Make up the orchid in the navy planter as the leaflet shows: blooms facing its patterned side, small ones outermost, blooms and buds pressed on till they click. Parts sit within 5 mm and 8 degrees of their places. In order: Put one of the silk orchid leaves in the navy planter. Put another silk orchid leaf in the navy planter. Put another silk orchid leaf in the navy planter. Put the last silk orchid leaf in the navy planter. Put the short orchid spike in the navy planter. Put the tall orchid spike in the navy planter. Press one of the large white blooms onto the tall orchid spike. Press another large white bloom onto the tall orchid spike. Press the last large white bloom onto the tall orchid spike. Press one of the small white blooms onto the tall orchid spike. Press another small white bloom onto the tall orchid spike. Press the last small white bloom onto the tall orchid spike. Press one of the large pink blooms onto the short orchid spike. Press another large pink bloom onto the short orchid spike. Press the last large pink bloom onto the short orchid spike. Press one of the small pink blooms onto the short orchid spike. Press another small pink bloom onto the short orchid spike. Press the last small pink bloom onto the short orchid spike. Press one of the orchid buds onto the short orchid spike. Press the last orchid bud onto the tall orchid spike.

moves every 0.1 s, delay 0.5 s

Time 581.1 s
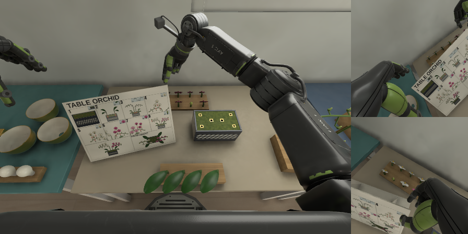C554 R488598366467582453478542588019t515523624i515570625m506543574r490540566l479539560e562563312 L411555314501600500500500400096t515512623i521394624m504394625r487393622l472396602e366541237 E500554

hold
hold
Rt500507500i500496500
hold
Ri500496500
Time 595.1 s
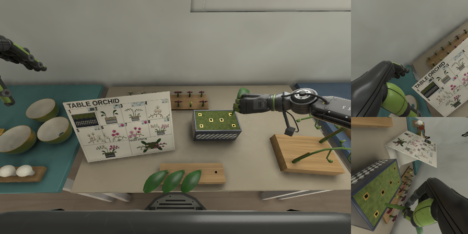C554 R567622350487574566401495487000t516537624i516554625m507545563r490543556l478542551e628554263 L411555314501600500500500400096t515512623i521394624m504394625r487393622l472396602e366540238 E500554

R500498498r500500501l501499501
Ri501494498m500500502
hold
R499500500502500498500
R498502499504501497500
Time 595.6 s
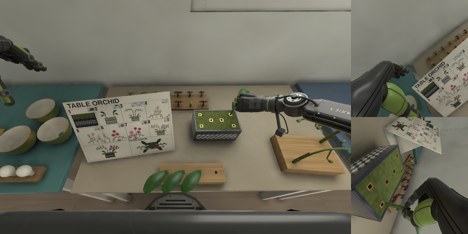C554 R569627355493573568400494495000t516537624i516554625m507545563r490543556l478542551e627557266 L411555314501600500500500400096t515512623i521394624m504394625r487393622l472396602e366541238 E500554

R498502499505501496500
R499502498504501497500
R499500499503501498500
hold
R500499499500500500500
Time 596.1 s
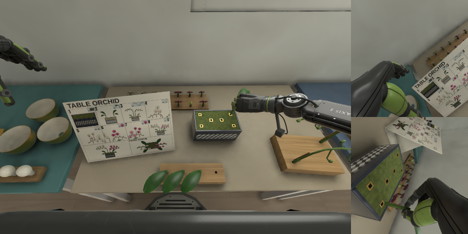C554 R569627355494571570400496496000t516536624i517554626m507545565r490543557l478541552e627557266 L411555314501600500500500400096t515512623i521394624m504394625r487393622l472396602e366541238 E500554

hold
hold
R500501499501499499500
R501503498502498499500
R500505499
